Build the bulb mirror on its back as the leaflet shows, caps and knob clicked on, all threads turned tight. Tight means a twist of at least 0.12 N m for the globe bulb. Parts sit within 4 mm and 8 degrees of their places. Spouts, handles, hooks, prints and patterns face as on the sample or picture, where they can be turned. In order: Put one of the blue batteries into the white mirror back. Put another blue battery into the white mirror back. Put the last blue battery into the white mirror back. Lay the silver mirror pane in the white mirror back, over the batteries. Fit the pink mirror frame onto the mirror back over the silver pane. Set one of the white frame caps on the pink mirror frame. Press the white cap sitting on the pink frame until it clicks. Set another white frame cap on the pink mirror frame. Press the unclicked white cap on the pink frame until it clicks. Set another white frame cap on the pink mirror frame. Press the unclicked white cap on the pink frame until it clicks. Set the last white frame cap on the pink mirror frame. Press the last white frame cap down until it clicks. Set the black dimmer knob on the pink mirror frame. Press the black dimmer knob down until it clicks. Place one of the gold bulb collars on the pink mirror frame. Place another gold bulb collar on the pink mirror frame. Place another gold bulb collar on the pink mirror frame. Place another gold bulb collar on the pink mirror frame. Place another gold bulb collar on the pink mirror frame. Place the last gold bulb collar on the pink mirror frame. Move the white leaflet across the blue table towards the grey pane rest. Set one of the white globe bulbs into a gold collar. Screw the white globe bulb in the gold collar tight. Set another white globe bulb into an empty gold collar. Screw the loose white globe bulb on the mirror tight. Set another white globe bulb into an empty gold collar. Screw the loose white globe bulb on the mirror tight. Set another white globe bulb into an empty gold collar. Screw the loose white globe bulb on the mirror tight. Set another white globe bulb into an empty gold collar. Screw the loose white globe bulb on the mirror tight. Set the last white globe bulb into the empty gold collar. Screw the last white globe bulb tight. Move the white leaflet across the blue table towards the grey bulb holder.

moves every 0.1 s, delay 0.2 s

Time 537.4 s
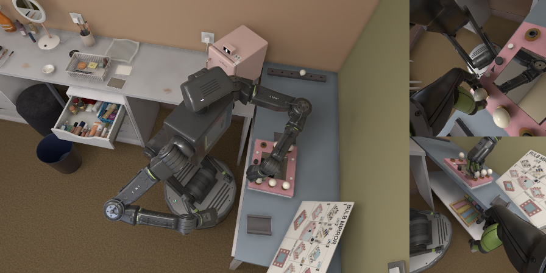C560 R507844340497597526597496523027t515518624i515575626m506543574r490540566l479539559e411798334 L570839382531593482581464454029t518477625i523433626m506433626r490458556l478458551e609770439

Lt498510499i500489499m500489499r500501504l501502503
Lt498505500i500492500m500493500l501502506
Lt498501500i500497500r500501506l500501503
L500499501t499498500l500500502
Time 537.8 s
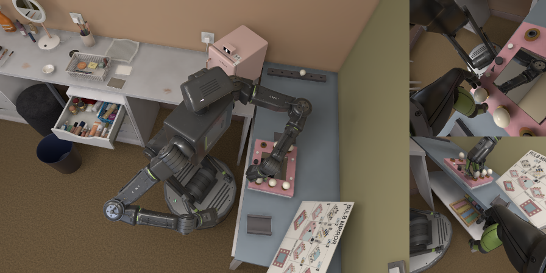C560 R507844340497597526597496523027t515518624i515575626m506543574r490540566l479539559e411798334 L570839382531593482581464453049t517486624i523422625m506422625r490459559l478459553e609770439

Lr500501505l500500502
L500495501r500500502
L500489501r500500502
L502481502500497500500l500500501
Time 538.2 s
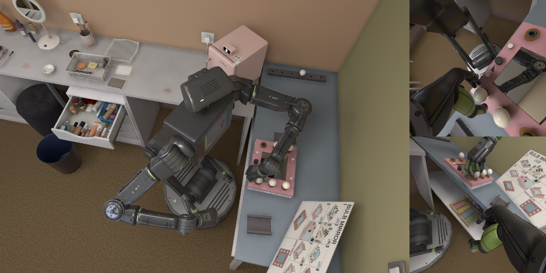C560 R507844340497597526597496523027t515518624i515575626m506543574r490540566l479539559e411798334 L570839382531593482581464453049t516485624i523421625m506421626r490460564l478460557e609770439

L505474505500490501500
L508472508500483502500
L512477512500477504500l501501501e508488525
L514485514500474505500
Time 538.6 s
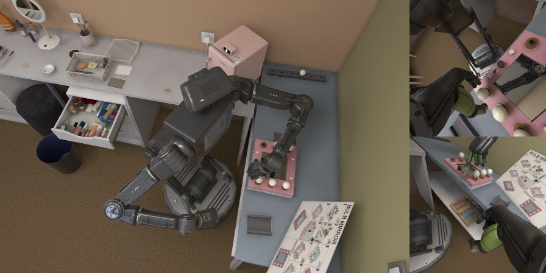C560 R507844340497597526597496523027t515518624i515575626m506543574r490540566l479539559e411798334 L571829384532594485585465462049t516485624i523421625m506421626r490460566l478460558e610766441

L516490515500473505500
L517492516499474505500
L517494516498474505500
L517495517498474506500
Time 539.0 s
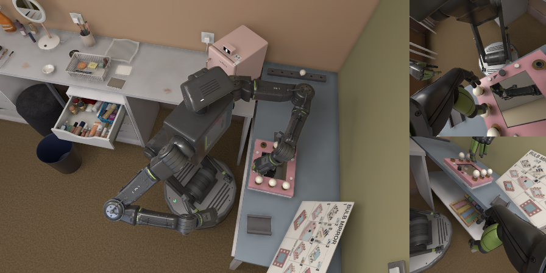C560 R507844340497597526597496523027t515518624i515575626m506543574r490540566l479539559e411798334 L577823390529596496596471497049t516485624i523421625m506421626r490460566l479461559e613763454

L517495517497474506500e499499542
L518495517496474505500
L518495518496474504500
L517496518496474504500
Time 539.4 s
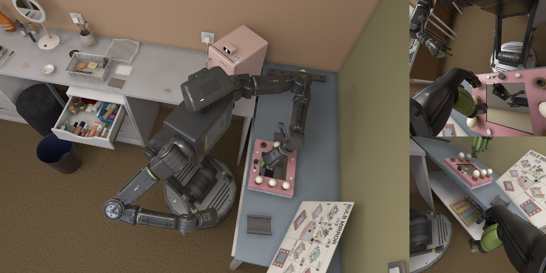C560 R507844340497597526597496523027t515518624i515575626m506543574r490540566l479539559e411798334 L584821397521598502591480536049t516485624i523421625m506421626r490460566l479461559e613764472

L517496517495475504500
L515497515496477503500
L511498511497483502500
L507498507498490501500
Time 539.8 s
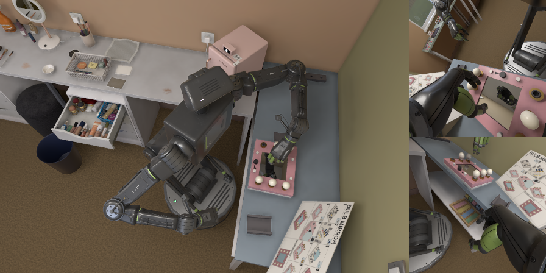C560 R507844340497597526597496523027t515518624i515575626m506543574r490540566l479539559e411798334 L591820405514599502571489569049t516485624i523421625m506421626r490460566l479461559e609764490

L503499503499496500500
hold
hold
hold
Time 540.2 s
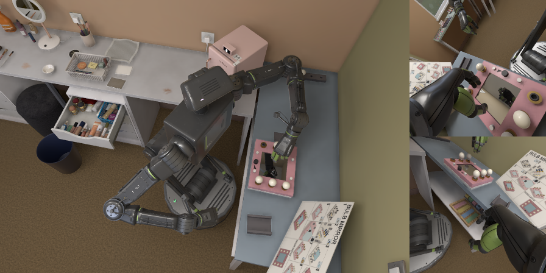C560 R507844340498597526597496523027t515518624i515575626m506543574r490540566l479539559e411798334 L594819408512599501562491578049t516485624i523421625m506421626r490460566l479461559e606765498

hold
hold
L500499499
hold
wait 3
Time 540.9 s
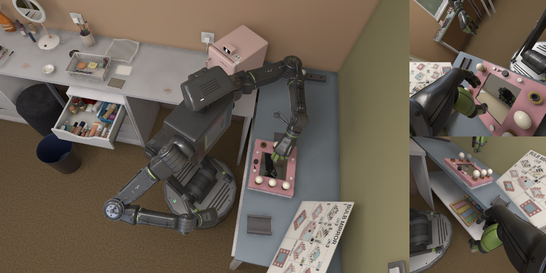C560 R507844340497597526597496523027t515518624i515575626m506543574r490540566l479539559e411798334 L594819407512599502562491578049t516485624i523421625m506421626r490460566l479461559e606765497

Le499510501
Le499517500
Le498522501
Le498523499
L499499500e498521497
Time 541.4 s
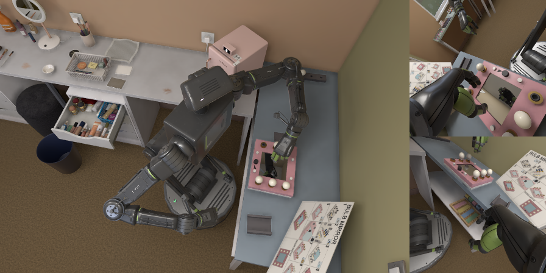C560 R507844340498597526597496523027t515518624i515575626m506543574r490540566l479539559e411798334 L594819407512599502562491578049t516485624i523421625m506421626r490460566l479461559e606768498

Le497523497
L500499499e497523497
Le496525496
Le495526495
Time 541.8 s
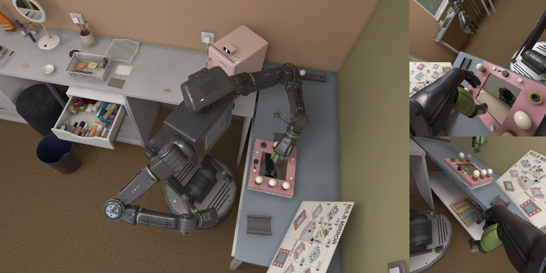C560 R507844340497597526597496523027t515518624i515575626m506543574r490540566l479539559e411798334 L594819407512599502562491578049t516485624i523421625m506421626r490460566l479461559e605778497

Le494527493
Le493528492
L499499500e492530489
Le490531487
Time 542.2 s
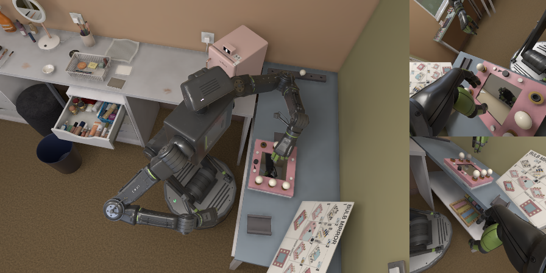C560 R507844340497597526597496523027t515518624i515575626m506543574r490540566l479539559e411798334 L594819407512599502562491578049t516485624i523421625m506421626r490460566l479461559e603789494

Le489531484
L500499500500499500500e488531482
Le486532479
L500499500e486528478
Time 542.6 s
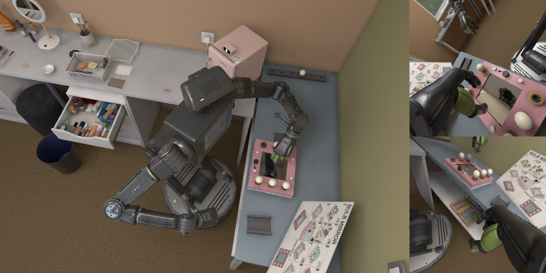C560 R507844340497597526597496523027t515518624i515575626m506543574r490540566l479539559e411798334 L594819407512599501562491578049t516485624i523421625m506421626r490460566l479461559e598802489

Le491516485
hold
hold
L502499503500494499500e502494511
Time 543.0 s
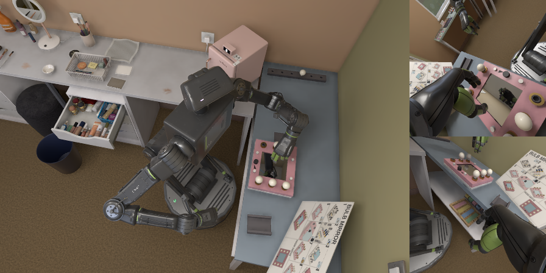C560 R507844340497597526597496523027t515518624i515575626m506543574r490540566l479539559e411798334 L594819407512599502562491578049t516485624i523421625m506421626r490460566l479461559e593813481

L505499507499487498500e502490522
L507501513499481498500e497492528
L511502518499476497500
L515501523500474497500
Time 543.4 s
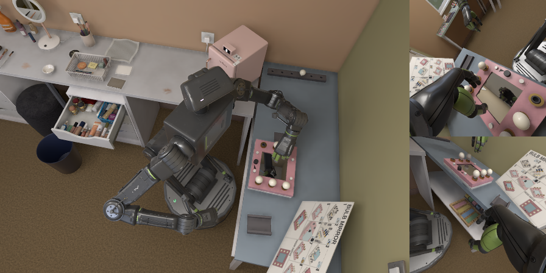C560 R507844340497597526597496523027t515518624i515575626m506543574r490540566l479539559e411798334 L595819408513599503554490584049t516485624i523421625m506421626r490460566l479461559e594811485

L519500527501474498500
L522499530502473498500
L523499531502473498500e487491529
L524499532502473498500e486492526
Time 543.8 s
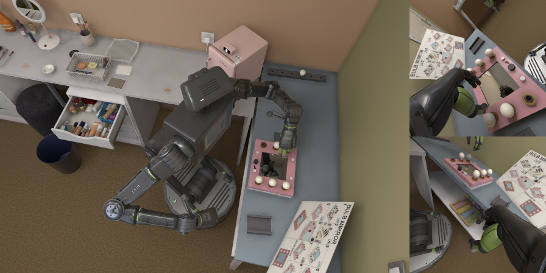C560 R507844340498597526597496523027t515518624i515575626m506543574r490540566l479539559e411798334 L601820418515599508519489598049t516485624i523421625m506421626r490460566l479461559e589808499

L526500534503473498500e486491524
L527500535503473498500e487492521
L527500535503474499500e488494516
L527500536504473499500e490496512
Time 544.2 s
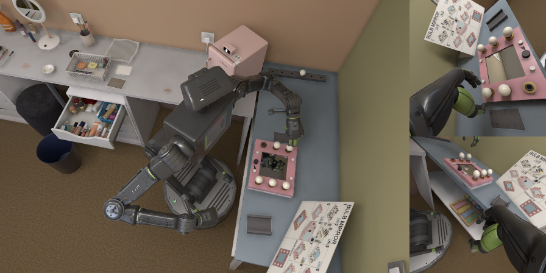C560 R507844340497597526597496523027t515518624i515575626m506543574r490540566l479539559e411798334 L611820433512598517478486596049t516485624i523421625m506421626r490460566l479461559e583804511

L527500536504473498500
L528500537505473498500
L529501537505474499500
L529501537505474500500
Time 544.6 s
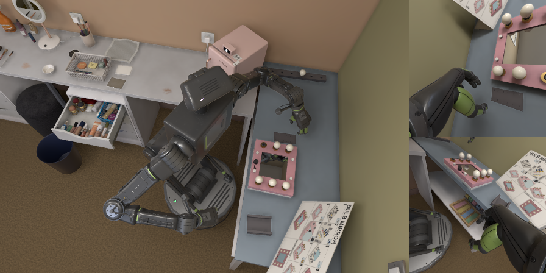C560 R507844340498597526597496523027t515518624i515575626m506543574r490540566l479539559e411798334 L622820449505597525441483579049t516485624i523421625m506421626r490460566l479461559e578803517

L529502539505474500500
L529501539505474500500
L528502539505474500500
L527502541505473499500
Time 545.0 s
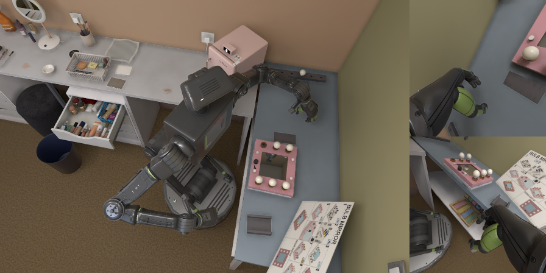C560 R507844340498597526597496523027t515518624i515575626m506543574r490540566l479539559e411798334 L633820467494595531415478548049t516485624i523421625m506421626r490460566l479461559e577800519

L526502542504474499500
L524502544503474498500
L522503544502474497500
L520504545502474496500
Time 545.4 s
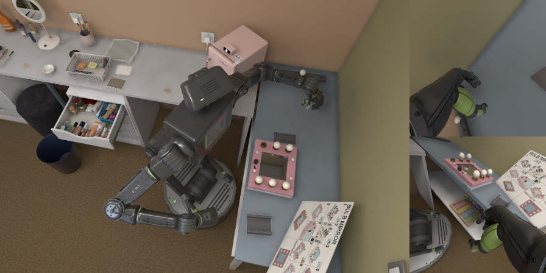C560 R507844340498597526597496523027t515518624i515575626m506543574r490540566l479539559e411798334 L644821485481593532403476510049t516485624i523421625m506421626r490460566l479461559e578798520

L518503545502474496500
L516504545502475494500
L514504545503475493500
L511504546503475492500
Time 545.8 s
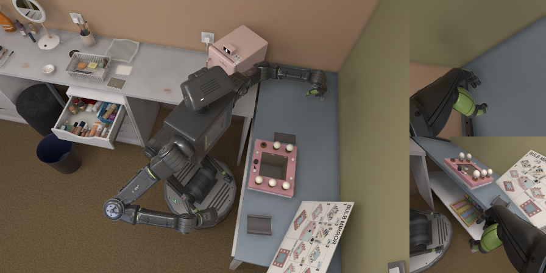C560 R507844340498597526597496523027t515518624i515575626m506543574r490540566l479539559e411798334 L652823505473593524406481471049t516485624i523421625m506421626r490460566l479461559e579797520

L510504547504476492500
L509506546504477492500
L509506547505477492500e503495500
L507506546506478492500e504494500
